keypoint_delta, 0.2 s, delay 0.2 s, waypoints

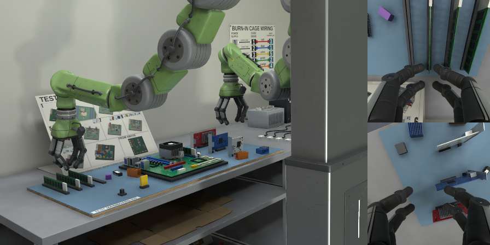R 177 278 1698, 0 100 0, -87 0 -48, 56, tips 19 -36 146, 18 36 147, -18 36 147, -18 -36 147. L -382 339 1348, -7 100 7, -71 0 -70, 14, tips 18 15 147, 18 -15 146, -18 -15 147, -18 15 147. Base. Camera 1258, -1 16 99, 100 4 0

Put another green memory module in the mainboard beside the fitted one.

R500500499496500499504500504t500500500i500500500m500500500r500500500 L500502500497500497503500504t500500500i500500500m500499500r500500500 B500500500
